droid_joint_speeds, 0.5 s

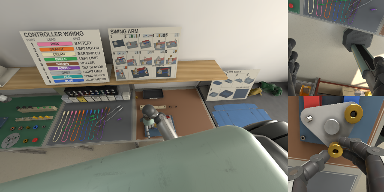R joints -13 -3 -13 111 -33 -100 -140, 353 -95 890, 0 0 -100, -100 -9 0, 19, tips 0 -19 145, 23 13 147, 0 18 147, -23 102 129. L joints 9 139 5 117 -77 50 -148, 361 429 1403, 0 0 -100, 0 -100 0, 126, tips 0 76 145, 23 -74 147, 0 -74 147, -23 -74 147. Torso joints 924. Base. Head -13 56. Camera 122 -14 1639, 54 -13 -83, -22 -97 0

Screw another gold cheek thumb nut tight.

[0.05, 0.17, -0.23, 0.01, 0.72, 0.03, 1.61, 1.00, 0.000, 0.040, -0.022, 0.000, -0.033, -0.016, 0.000, -0.033, -0.014, 0.000, -0.020, 0.016, 0.01, 0.00, 0.00, 0.00, 0.00, 0.00, 0.00, 0.00, 0.000, 0.000, 0.000, 0.000, 0.000, 0.000, 0.000, 0.000, 0.000, 0.000, 0.000, 0.000, 0.000, 0.000, 0.000, 0.000, 0.00, 0.00]
